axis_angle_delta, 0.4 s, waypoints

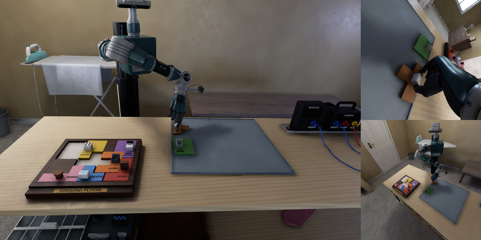R 548 -30 39, -11 -14 -98, 82 -57 -1, 16, tips 15 24 124, 15 68 126, 6 43 74, -10 40 66, -21 39 59. Base. Camera 1285 -594 531, -70 55 -45, 60 80 4

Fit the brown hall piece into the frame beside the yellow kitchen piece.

position: 0.1 -0.1 -0.3; rotation: 0.04 -0.99 -0.15 0.1; gripper: 0.0; thumb: 0.0 0.6 -0.1; index: 0.0 -1.0 -0.1; middle: 0.0 0.0 0.0; ring: 0.0 0.0 0.0; little: 0.1 0.0 -0.1
base: 0.0 0.0 0.0
